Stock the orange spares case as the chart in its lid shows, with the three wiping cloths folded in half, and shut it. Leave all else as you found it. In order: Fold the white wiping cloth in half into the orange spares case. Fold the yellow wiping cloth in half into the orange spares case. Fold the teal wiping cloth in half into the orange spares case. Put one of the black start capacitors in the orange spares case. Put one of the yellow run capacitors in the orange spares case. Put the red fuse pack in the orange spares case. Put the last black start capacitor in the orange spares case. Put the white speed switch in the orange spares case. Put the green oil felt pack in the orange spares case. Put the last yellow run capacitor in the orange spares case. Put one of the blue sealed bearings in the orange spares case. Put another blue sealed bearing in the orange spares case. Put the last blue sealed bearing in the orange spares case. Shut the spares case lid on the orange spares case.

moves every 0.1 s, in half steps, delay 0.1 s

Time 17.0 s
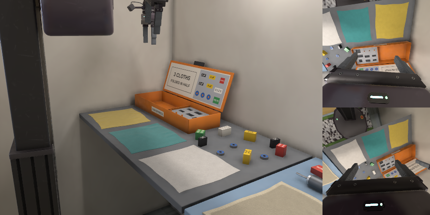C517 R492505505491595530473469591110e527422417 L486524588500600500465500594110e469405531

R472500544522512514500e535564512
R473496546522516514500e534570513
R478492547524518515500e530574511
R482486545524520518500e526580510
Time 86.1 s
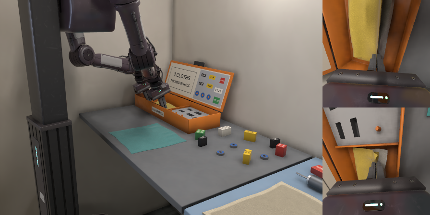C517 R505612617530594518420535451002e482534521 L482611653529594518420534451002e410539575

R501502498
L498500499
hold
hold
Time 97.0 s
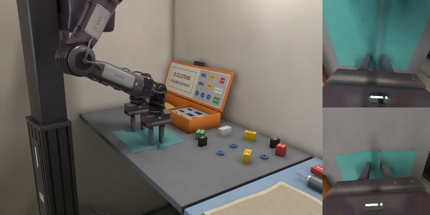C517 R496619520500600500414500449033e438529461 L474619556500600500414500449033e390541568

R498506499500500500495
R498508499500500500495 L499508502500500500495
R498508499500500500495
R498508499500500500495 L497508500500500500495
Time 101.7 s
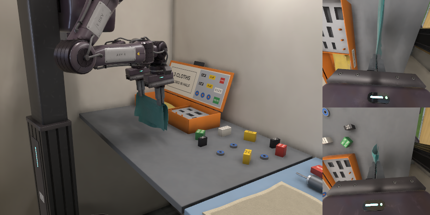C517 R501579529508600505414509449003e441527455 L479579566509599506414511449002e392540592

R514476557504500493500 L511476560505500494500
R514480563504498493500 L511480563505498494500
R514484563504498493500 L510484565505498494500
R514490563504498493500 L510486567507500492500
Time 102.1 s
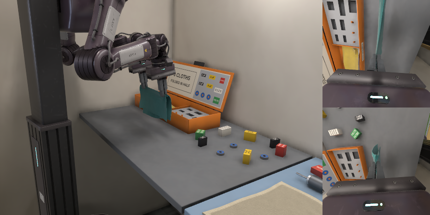C517 R504573542513599508415515449003e454533458 L482573578514599509416516449002e391539595

R511494563504500493500 L509492563505500494500
R511496560502500494500 L507498562504498495500
R510500559504500495500 L507500562504498495500
R508502560 L507500562504500495500
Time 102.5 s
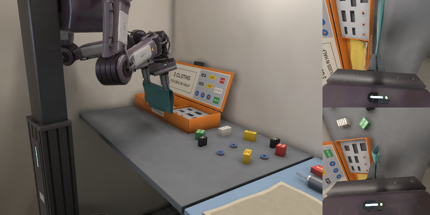C517 R507571556518598510416521449003e466537467 L484571592518598511417521449002e389539594

R510500559501500496500 L507500562504500495500
R508500560501500496500 L506500563
R508502560502500494500 L506502563503500497500
R508502560 L506502563504500495500
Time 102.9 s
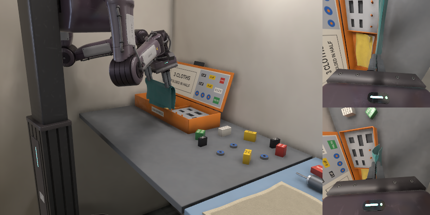C517 R509571569520597512417523450003e474540478 L486570606521597513417525449002e390540589

R508500560501500496500 L506500563504500495500
R507500562503500497500 L506500563
R510502562504498495500 L509500563504498495500
R511502560502500494500 L509500563
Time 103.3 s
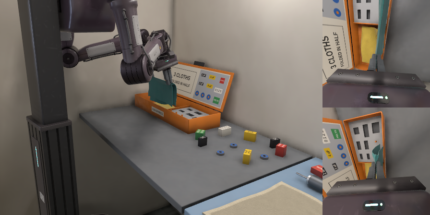C517 R510570583523596514417526450003e480540489 L488570620524596514418527450002e394541585

R512502559501500496500 L510500562505500497500
R514502560501500496500 L513502562
R515504561 L513502564503500497500
R517504563503500497500 L514502566503500497500
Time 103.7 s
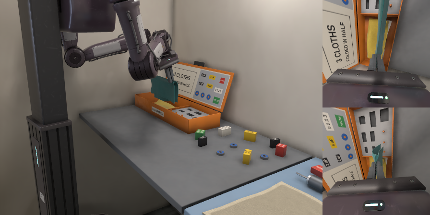C517 R513570597525595515418530450003e485539501 L491569633526595516419531450002e400541584

R518504564 L516504567503500497500
R520506565 L517504568
R520508562501500496500 L518506564503500497500
R522508559 L518506561
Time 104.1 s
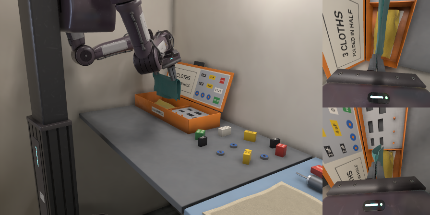C517 R517571612526595516419531451003e488535514 L495570648528595517419532451002e411539585

R523508549 L518508553504498498500
R520512541501500498500 L519510546
R519524533 L517522536
R519534524 L516532527501500498500
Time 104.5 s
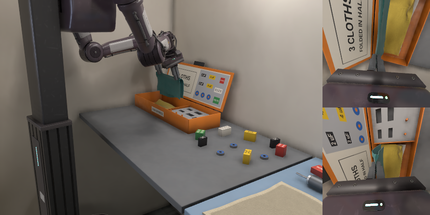C517 R521573624528595517419533451003e491530525 L499572660529594518420534451002e419536589

R515544516 L513544519
R513550509500500497500 L511548512
R512544505 L508542507
R507532501 L506530505
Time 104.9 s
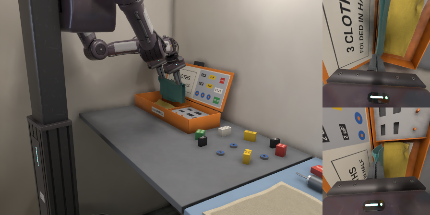C517 R524581629528594517420533451003e491526530 L502580665529594518420534451002e423534590

R504518498 L502516501
hold
hold
hold
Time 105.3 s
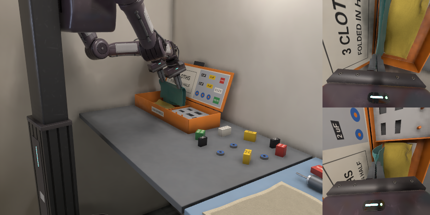C517 R525586629529594518420534451003e491526531 L503584666529594518420534451002e424533590

hold
hold
R504502495
hold
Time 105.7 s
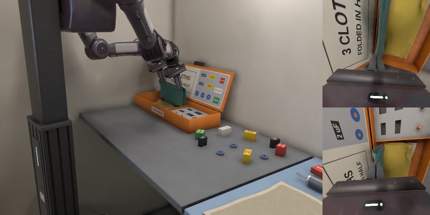C517 R525586629529594518420534451003e491526531 L503584666529594518420534451002e424533590

hold
hold
hold
R502504494 L500504497
R502510494 L500510497
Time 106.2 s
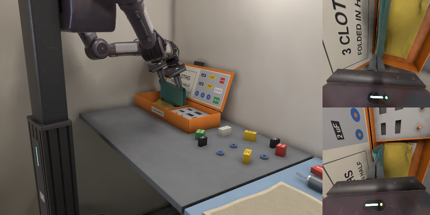C517 R525585629529594518420534451003e491526531 L503584666529594518420534451002e424533590

R502516494 L500518497
R501522493 L500524497
R499526492501502498500 L498526496
R494526489 L492526493e492502503
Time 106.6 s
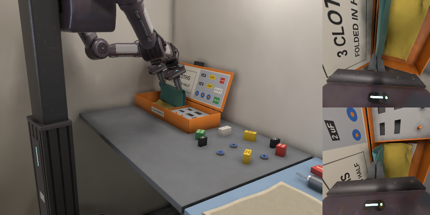C517 R525589629529594518419534451003e491526530 L503589665529594518420534451002e425533589

R489524488 L488526492
R485522487 L484524491
R485522484 L481522489
R483520483 L481520486
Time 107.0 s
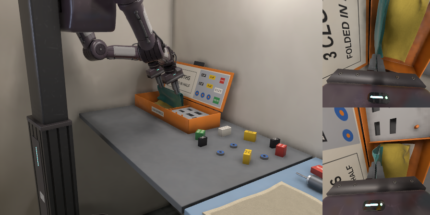C517 R522593627529594518419534452003e490527529 L500593664529594518420534451002e423534588

R483520483498500499500 L481520486
R483522483 L481520486
R485520484 L482518487
R485520484 L479520487
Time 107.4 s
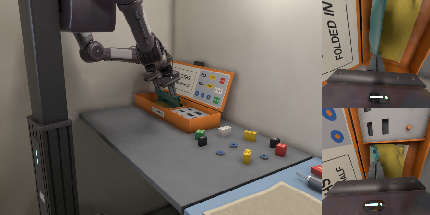C517 R517597625529594518420534451003e489529527 L496597661529594518420534451002e420536585

R485520484 L479520487
R485522484 L482520487
R486522485 L482520487
R486522485 L482522487e481506494
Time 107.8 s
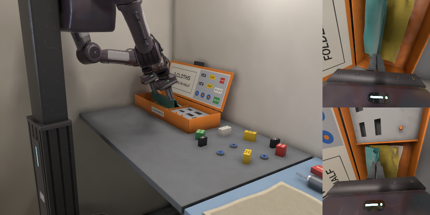C517 R513601622529594518420534451003e487531524 L491601659529594518420534451002e416538581

R485522484 L481522489e477508499
R485522484 L481522489
R485522484 L482520487
R485522484e490504494 L482520487
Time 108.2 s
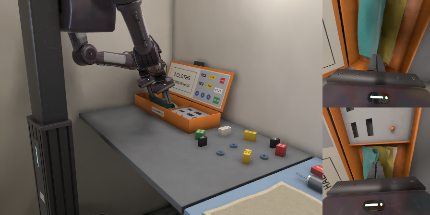C517 R510605620529594518420534451003e486532522 L488605657529594518420534451002e413539580

R486522485 L482522487
R488520487 L484520488
R491518486 L485518490
R492516488 L488512492
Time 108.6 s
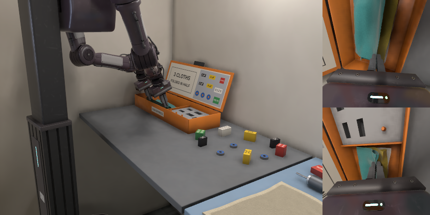C517 R506608618529594518420534451003e484533521 L484609654529594518420534451002e411539577

R495512490 L492508493
L495506496
hold
hold
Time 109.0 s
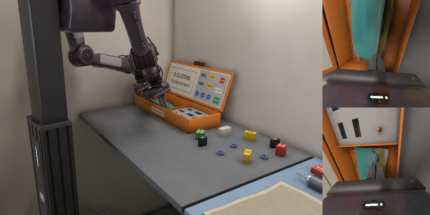C517 R505610617529594518420534451003e484534520 L483610654529594518420534451002e410539576

R504504495500500500519 L500502497503500500520
hold
L498502499500500500500
hold
hold
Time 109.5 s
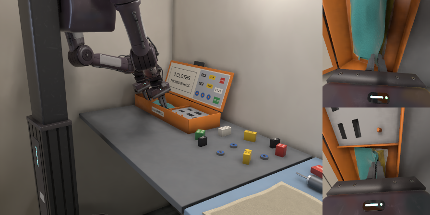C517 R505610617529594518420534451003e484534520 L482610654529594519420535451016e409540576

hold
hold
hold
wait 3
R495498496 L498498496
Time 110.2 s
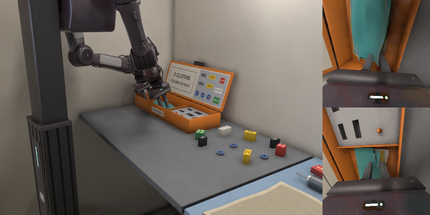C517 R505610617529594518420534451022e484534520 L482610654529594518420535451022e410540576

R491492495 L495492493
R488486492498500499500 L489484491
R488482489 L488480489
R487480491 L488478489
